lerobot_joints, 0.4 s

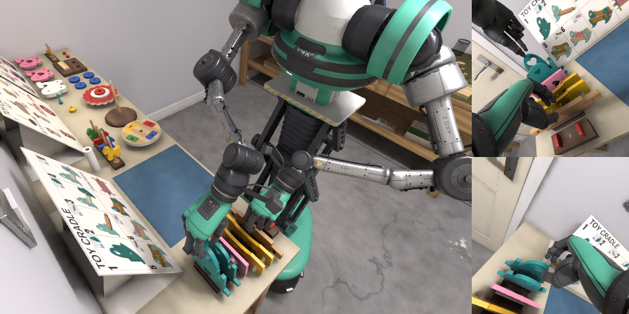R joints 60 -6 -71 62 19 -77 66, 549 129 181, 1 -1 -100, 100 -1 1, 25, tips 15 27 124, 24 66 125, 6 67 125, -10 40 67, -22 39 60. L joints 25 53 -70 123 -6 -66 80, 377 132 82, 15 -1 -99, -99 2 -15, 19, tips 15 -30 125, 23 -64 126, 6 -64 125, -10 -40 66, -21 -39 60. Torso joints 389. Base. Camera 721 341 747, -52 -46 -72, -71 71 6
{"right_j1.pos": 60.3, "right_j2.pos": -6.2, "right_j3.pos": -71.1, "right_j4.pos": 61.9, "right_j5.pos": 19.1, "right_j6.pos": -76.5, "right_j7.pos": 65.5, "right_grip.pos": 26, "right_thumb_x.pos": 15.1, "right_thumb_y.pos": 27.0, "right_thumb_z.pos": 124.3, "right_index_x.pos": 23.7, "right_index_y.pos": 66.4, "right_index_z.pos": 125.3, "right_middle_x.pos": 6.0, "right_middle_y.pos": 66.7, "right_middle_z.pos": 125.3, "right_ring_x.pos": -10.0, "right_ring_y.pos": 40.1, "right_ring_z.pos": 66.5, "right_little_x.pos": -21.6, "right_little_y.pos": 39.1, "right_little_z.pos": 60.1, "left_j1.pos": 24.6, "left_j2.pos": 53.1, "left_j3.pos": -70.3, "left_j4.pos": 122.6, "left_j5.pos": -6.1, "left_j6.pos": -65.7, "left_j7.pos": 80.0, "left_grip.pos": 20, "left_thumb_x.pos": 15.1, "left_thumb_y.pos": -29.9, "left_thumb_z.pos": 124.8, "left_index_x.pos": 23.4, "left_index_y.pos": -63.9, "left_index_z.pos": 125.6, "left_middle_x.pos": 6.2, "left_middle_y.pos": -64.1, "left_middle_z.pos": 125.3, "left_ring_x.pos": -9.9, "left_ring_y.pos": -40.3, "left_ring_z.pos": 66.3, "left_little_x.pos": -21.3, "left_little_y.pos": -39.2, "left_little_z.pos": 59.9, "t1.pos": 389.1, "forward.pos": 0.0, "left.pos": 0.0, "turn_left.pos": 0.0}

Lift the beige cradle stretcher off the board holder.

{"right_j1.pos": 60.3, "right_j2.pos": -6.0, "right_j3.pos": -71.4, "right_j4.pos": 61.6, "right_j5.pos": 19.5, "right_j6.pos": -75.8, "right_j7.pos": 65.9, "right_grip.pos": 25, "right_thumb_x.pos": 15.1, "right_thumb_y.pos": 27.3, "right_thumb_z.pos": 124.0, "right_index_x.pos": 23.8, "right_index_y.pos": 66.0, "right_index_z.pos": 125.4, "right_middle_x.pos": 6.0, "right_middle_y.pos": 66.3, "right_middle_z.pos": 125.4, "right_ring_x.pos": -10.1, "right_ring_y.pos": 40.3, "right_ring_z.pos": 66.0, "right_little_x.pos": -20.7, "right_little_y.pos": 39.1, "right_little_z.pos": 59.7, "left_j1.pos": 24.3, "left_j2.pos": 52.9, "left_j3.pos": -70.4, "left_j4.pos": 122.4, "left_j5.pos": -6.5, "left_j6.pos": -65.7, "left_j7.pos": 80.4, "left_grip.pos": 20, "left_thumb_x.pos": 15.2, "left_thumb_y.pos": -29.8, "left_thumb_z.pos": 124.8, "left_index_x.pos": 23.3, "left_index_y.pos": -64.1, "left_index_z.pos": 125.8, "left_middle_x.pos": 6.3, "left_middle_y.pos": -64.0, "left_middle_z.pos": 125.7, "left_ring_x.pos": -9.9, "left_ring_y.pos": -40.5, "left_ring_z.pos": 66.7, "left_little_x.pos": -21.0, "left_little_y.pos": -39.2, "left_little_z.pos": 60.0, "t1.pos": 388.8, "forward.pos": 0.2, "left.pos": -0.2, "turn_left.pos": 0.0}
